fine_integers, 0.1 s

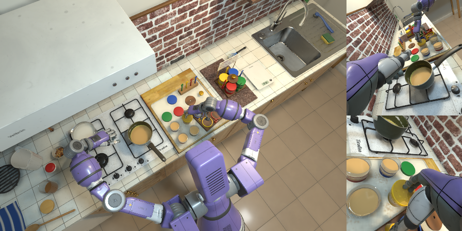R 513 -211 109, -10 -10 -99, 70 70 -14, 90, tips 15 -5 124, 24 99 125, 5 101 126, -10 40 66. L 557 333 301, 0 -10 -100, -31 95 -9, 0, tips 65 -95 80, 23 -80 105, 5 -84 111, -13 -79 106. Base. Camera 113 193 1411, 34 -20 -92, -51 -86 1
51291,-21097,10859,-11813,-28455,1965,8963,1494,-472,12408,2421,9927,12547,504,10056,12601,-987,4014,6617,55703,33265,30112,4952,-30853,1496,0,6487,-9521,7998,2279,-8007,10475,491,-8400,11082,-1328,-7851,10575,0,0,0

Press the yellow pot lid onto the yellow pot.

51265,-21107,10579,-11775,-28352,2197,8959,1490,-548,12465,2415,9819,12548,612,10121,12522,-988,4013,6627,55765,33256,30078,4954,-30850,1494,0,6495,-9521,7989,2259,-8062,10511,492,-8458,11107,-1363,-7816,10620,4,-2,1
